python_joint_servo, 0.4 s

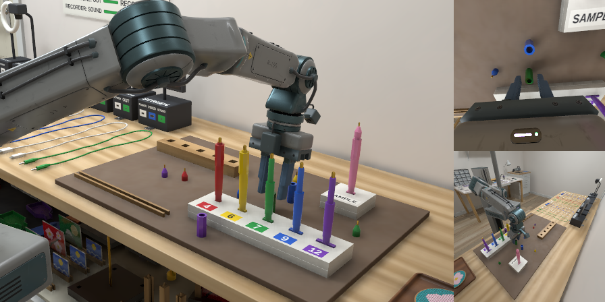R joints -107 -61 -119 77 -53 82 4, 488 -388 857, -17 4 -98, -23 -97 0, 34. Torso joints 447. Camera -398 -722 1281, 84 41 -35, 45 -89 3
arm.servo_j([-1.876, -1.069, -2.075, 1.352, -0.923, 1.433, 0.075])
arm.gripper.move(0.034)
torso.move(0.447)

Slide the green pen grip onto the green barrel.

arm.servo_j([-1.878, -1.089, -2.087, 1.361, -0.938, 1.410, 0.084])
